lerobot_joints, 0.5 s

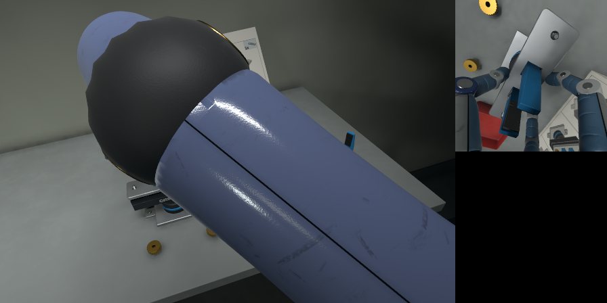R joints -19 58 -45 64 39 72 2, 655 -24 90, 1 0 -100, 91 -41 1, 51, tips 0 -42 147, 25 17 145, -24 17 145. Torso joints 515. Camera 214 144 492, 62 -48 -62, -66 -75 -8
{"j1.pos": -19.3, "j2.pos": 58.0, "j3.pos": -44.9, "j4.pos": 63.7, "j5.pos": 39.1, "j6.pos": 72.0, "j7.pos": 1.8, "grip.pos": 36, "thumb_x.pos": 0.0, "thumb_y.pos": -41.7, "thumb_z.pos": 146.7, "index_x.pos": 24.8, "index_y.pos": 16.7, "index_z.pos": 144.7, "middle_x.pos": -24.0, "middle_y.pos": 16.6, "middle_z.pos": 144.9, "t1.pos": 515.4}

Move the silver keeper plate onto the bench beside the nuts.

{"j1.pos": -19.1, "j2.pos": 56.1, "j3.pos": -45.3, "j4.pos": 61.9, "j5.pos": 37.8, "j6.pos": 75.1, "j7.pos": 2.8, "grip.pos": 25, "thumb_x.pos": 0.0, "thumb_y.pos": -22.3, "thumb_z.pos": 142.2, "index_x.pos": 13.9, "index_y.pos": 8.2, "index_z.pos": 139.8, "middle_x.pos": -13.2, "middle_y.pos": 8.2, "middle_z.pos": 140.0, "t1.pos": 515.5}
